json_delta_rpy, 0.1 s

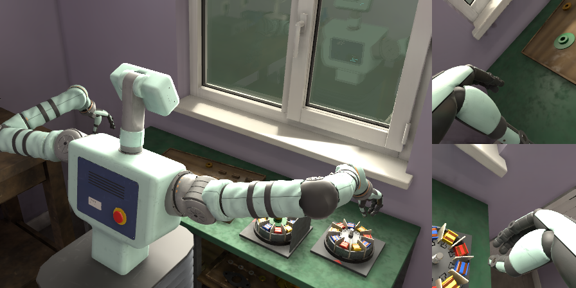R 486 -567 946, 8 -3 -100, 83 -56 8, 11, tips 13 28 104, 20 51 106, 6 51 105. L 357 455 971, 0 0 -100, -100 0 0, 81, tips 13 10 103, 18 -89 104, 3 -90 105. Base. Camera -671 -781 1782, 72 49 -49, 57 -82 1

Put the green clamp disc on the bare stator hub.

{"right": {"position": {"x": -0.3, "y": 0.4, "z": 0.4}}, "left": {"position": {"x": -0.3, "y": 0.4, "z": -0.1}}, "base": {"forward": -2.7, "left": 7.4, "turn_left": 2.1}}
